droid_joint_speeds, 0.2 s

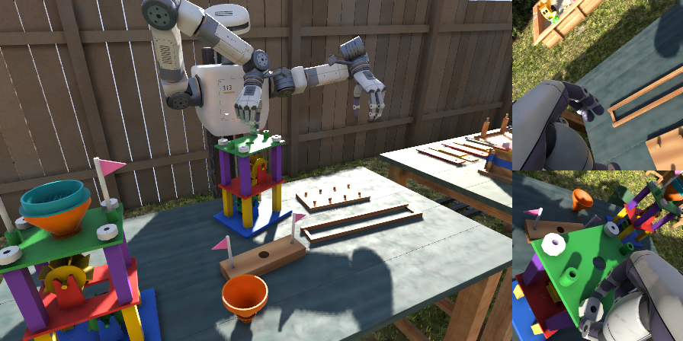R joints 144 9 -114 126 106 -82 139, 382 -43 275, 0 0 -100, 78 -62 0, 13, tips 17 26 124, 16 63 126, 7 45 62, -10 43 56, -22 42 51. L joints 123 77 -102 123 81 -78 48, 480 320 302, 0 0 -100, -100 0 0, 60, tips 15 -9 124, 24 -84 125, 6 -84 125, -10 -40 66, -22 -40 59. Torso joints 589. Base. Camera 1243 -389 529, -85 34 -40, 39 92 -4

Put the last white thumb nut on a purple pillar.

[-0.02, 0.11, 0.01, 0.10, -0.20, 0.08, -0.20, 1.00, -0.010, -0.063, 0.020, -0.007, 0.063, 0.024, 0.000, 0.000, 0.000, 0.000, 0.000, 0.000, 0.000, 0.000, 0.000, 0.00, -0.01, 0.00, 0.00, 0.00, 0.00, 0.01, 0.38, 0.000, 0.000, 0.000, 0.000, 0.000, 0.000, 0.000, 0.000, 0.000, 0.000, 0.000, 0.000, 0.000, 0.000, 0.000, 0.000, 0.000, 0.000, 0.00]
